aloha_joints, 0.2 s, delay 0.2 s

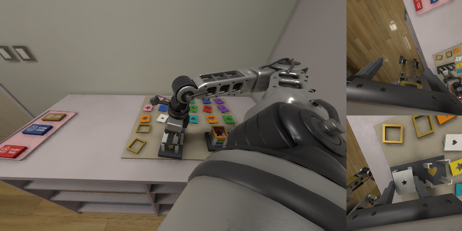R joints 114 91 -120 143 -99 76 -159, 295 -285 959, 18 10 -98, 52 -85 0, 50. L joints 143 14 -131 41 -39 115 -161, 481 206 1340, 0 0 -100, 0 -100 0, 110. Torso joints 432. Base. Head -50 40. Camera 95 -65 1315, 49 -59 -64, -77 -64 0
[2.498, 0.237, -2.292, 0.707, -0.688, 2.009, -2.808, 1.00, 1.990, 1.590, -2.092, 2.489, -1.734, 1.325, -2.776, 0.45, 0.432, 0.000, 0.000, 0.000, -0.872, 0.700]

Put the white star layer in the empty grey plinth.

[2.498, 0.237, -2.292, 0.707, -0.688, 2.009, -2.808, 1.00, 1.979, 1.598, -2.098, 2.487, -1.745, 1.311, -2.784, 0.43, 0.432, 0.000, 0.000, 0.000, -0.871, 0.699]
